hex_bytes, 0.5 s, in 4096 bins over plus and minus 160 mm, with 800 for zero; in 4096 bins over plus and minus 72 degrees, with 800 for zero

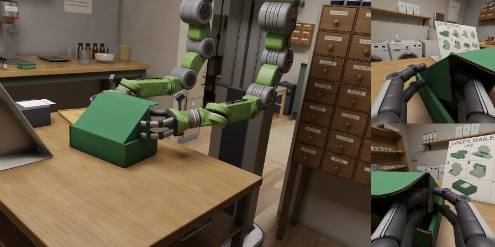R -267 309 1068, -24 10 -97, -97 3 24, 0, tips 19 -8 145, 18 6 144, -18 6 144, -18 -7 145. L -102 308 930, -91 10 -40, -41 -3 91, 26, tips 19 21 146, 18 -21 146, -18 -21 146, -18 21 146. Base. Camera 1277, 3 30 96, 100 -9 0

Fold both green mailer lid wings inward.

800800800800800800FFF80080080080080080080080080080080080082283756F6D97F881DBCE8008288018007DE8078007D87FF80082E805800800800
